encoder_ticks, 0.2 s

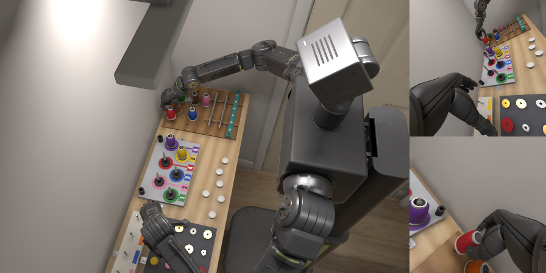R joints 38 53 -56 83 52 -40 18, 566 -319 106, 0 0 -100, 98 21 0, 18, tips 13 17 104, 13 59 105, 5 36 58, -8 34 52, -17 33 47. L joints 17 47 -26 115 63 -69 -19, 452 188 196, 0 0 -100, -57 82 0, 81, tips 13 10 103, 18 -89 104, 3 -89 105, -11 -90 102, -24 -88 86. Torso joints 819. Base. Camera 236 504 1201, 12 -54 -83, -98 -21 0
2477,2654,1408,2991,2635,1592,2251,18,13,17,104,13,59,105,5,36,58,-8,34,52,-17,33,47,2247,2585,1758,3359,2769,1259,1831,81,13,10,103,18,-89,104,3,-89,105,-11,-90,102,-24,-88,86,819,0,0,2048

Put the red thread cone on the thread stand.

2503,2660,1412,3104,2619,1511,2279,3,14,30,102,14,47,102,5,36,57,-8,34,51,-18,33,46,2247,2584,1758,3358,2770,1259,1831,81,13,10,103,18,-89,104,3,-89,105,-11,-90,102,-24,-88,86,819,0,0,2048
